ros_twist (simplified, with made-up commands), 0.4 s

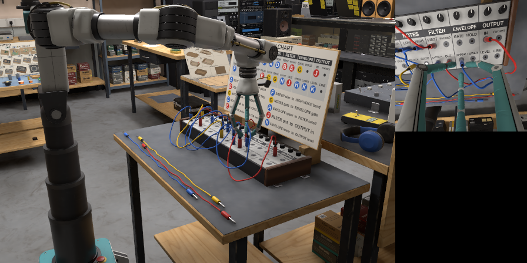R 622 -292 132, 0 0 -100, -49 -87 0, 27, tips 0 -21 199, 17 10 199, -17 10 199. Base. Camera -19 -1447 607, 34 88 -34, 93 -37 -2

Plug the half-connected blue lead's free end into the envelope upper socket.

twist: {linear: {x: 0.001, y: 0.002, z: -0.002}, angular: {x: 0.00, y: 0.00, z: 0.00}}
gripper: {position: 0.023}
thumb: {thumb_x: 0.000, thumb_y: 0.008, thumb_z: -0.002}
index: {index_x: -0.008, index_y: -0.003, index_z: -0.002}
middle: {middle_x: 0.006, middle_y: -0.005, middle_z: -0.002}
cmd_vel: {linear: {x: 0.000, y: 0.000}, angular: {z: 0.000}}
